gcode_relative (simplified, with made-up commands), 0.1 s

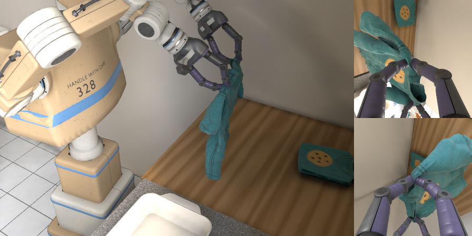R 525 -64 1277, 71 23 -67, -68 -1 -73, 0, tips 0 -5 147, 0 10 148. L 521 91 1278, 72 -12 -68, 69 1 73, 0, tips 0 3 145, 0 -13 145. Base. Camera 700 -821 1720, -30 76 -58, 93 37 0

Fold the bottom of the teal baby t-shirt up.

T1 G91 G1 X9.9 Y-1.1 Z11.7 A-0.1 B-2.5 C-0.2 S0.0
T2 G91 G1 X10.5 Y-1.0 Z11.9 A0.0 B-2.6 C-0.2 S0.0
